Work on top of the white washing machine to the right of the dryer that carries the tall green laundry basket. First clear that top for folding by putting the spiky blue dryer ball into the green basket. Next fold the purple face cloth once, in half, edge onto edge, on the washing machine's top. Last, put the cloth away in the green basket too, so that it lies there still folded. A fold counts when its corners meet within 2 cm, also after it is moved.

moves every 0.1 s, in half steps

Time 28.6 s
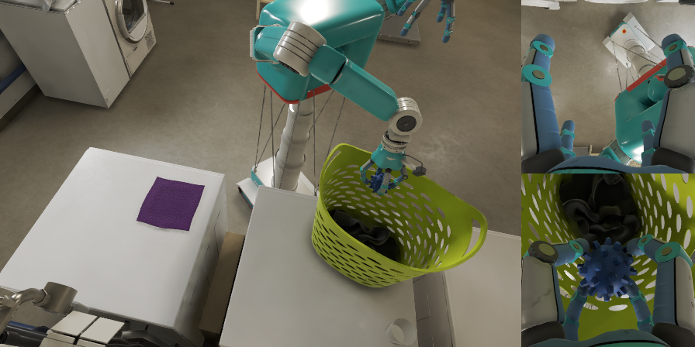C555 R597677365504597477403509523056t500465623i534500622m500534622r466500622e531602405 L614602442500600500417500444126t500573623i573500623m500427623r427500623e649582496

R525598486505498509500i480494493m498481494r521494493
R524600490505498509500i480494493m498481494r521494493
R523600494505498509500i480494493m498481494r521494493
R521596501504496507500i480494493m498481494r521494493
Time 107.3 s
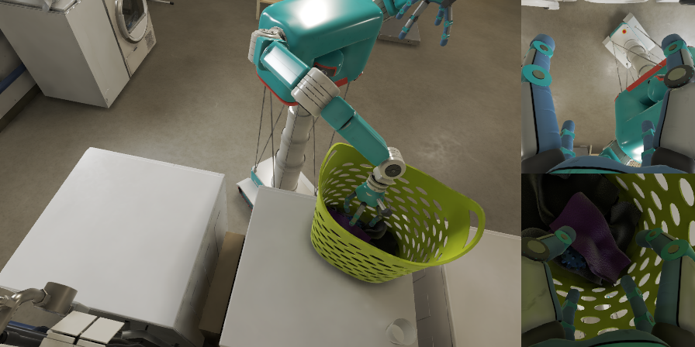C555 R592711360484595474419502558079t500447624i549500624m500539626r441500624e544626401 L614605442500600500417500444126t500573623i573500623m500427623r427500623e649585497

R490398489498498492500
R489396491497498490500
R487396494499498490500
R485398499499496490500
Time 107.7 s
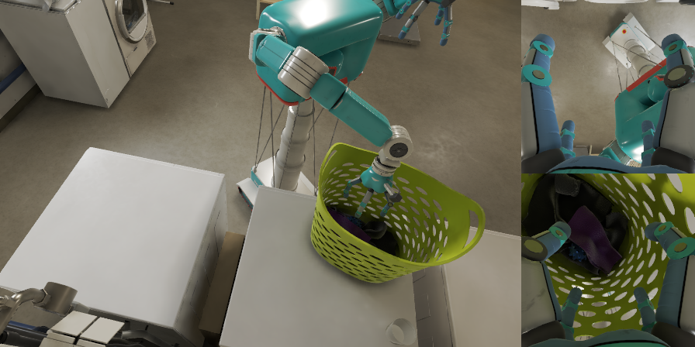C555 R589688358491596473418509556100t500443624i556500623m500556624r443500623e534613401 L614604442500600500417500444126t500573623i573500623m500427623r427500623e649585497

R485398505499496490500i501500500
R482398508498496488500e451448516
R481398513498494488500e447450519
R478400518498492488500e444456521
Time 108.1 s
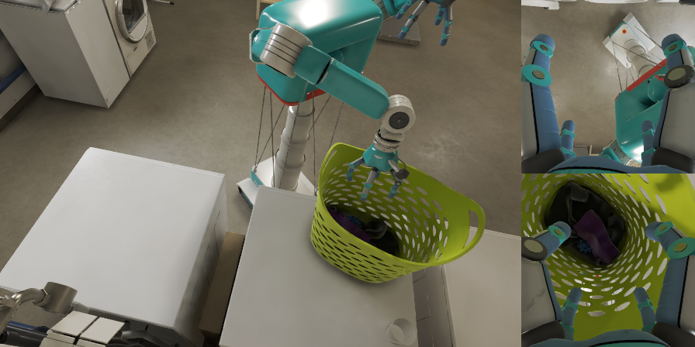C555 R586666360501596471417517553100t500443624i556500623m500556624r443500623e522601405 L614604442500600500417500444126t500573623i573500623m500427623r427500623e649585497

R476400525498492486500
R476402529499492485500
R475404531499492485500
R475412531498490488500
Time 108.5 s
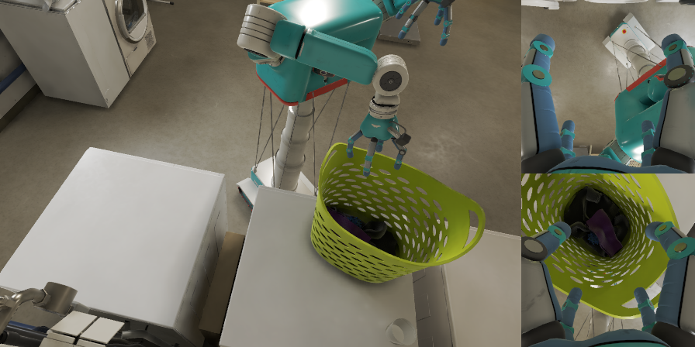C555 R581648365512595470416526548100t500443624i556500623m500557624r443500623e508594410 L614604442500600500417500444126t500573623i573500623m500427623r427500623e649585497

R484446522499494492500
R494482508
hold
hold
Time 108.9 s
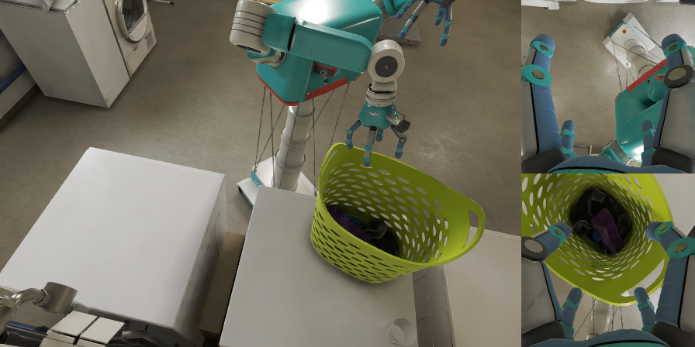C555 R580641368517594470416529545100t500443624i556500623m500557624r443500623e504592411 L614605442500600500417500444126t500573623i573500623m500427623r427500623e649585497

hold
hold
hold
hold
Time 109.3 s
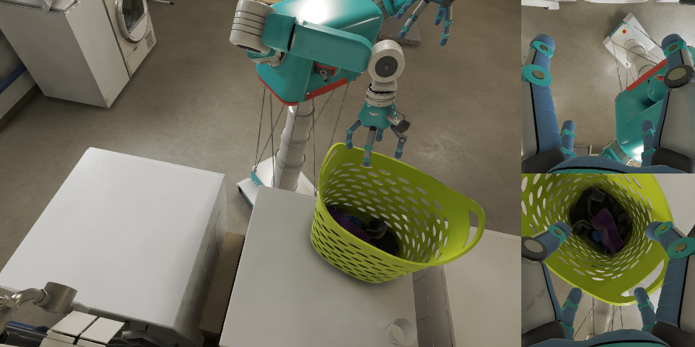C555 R580641368517594470416529545100t500443624i556500623m500557624r443500623e504592411 L614604442500600500417500444126t500573623i573500623m500427623r427500623e649585497

hold
hold
hold
hold
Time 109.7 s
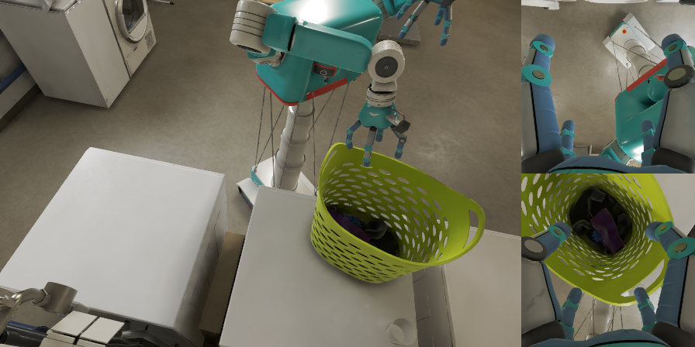C555 R580641368517594470416529545100t500443624i556500623m500557624r443500623e504592411 L614604442500600500417500444126t500573623i573500623m500427623r427500623e649585497

hold
hold
hold
hold
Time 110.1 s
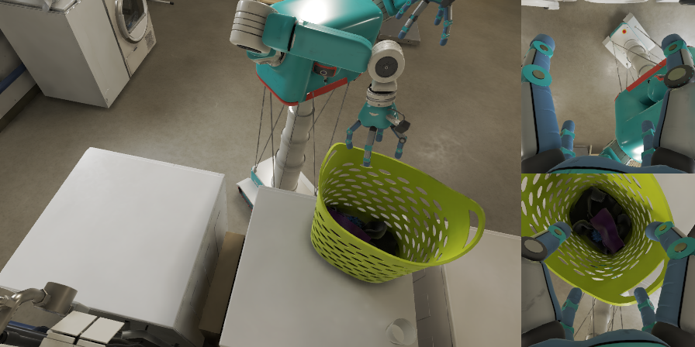C555 R580641368517594470416529545100t500443624i556500623m500557624r443500623e504592411 L614604442500600500417500444126t500573623i573500623m500427623r427500623e649585497

done
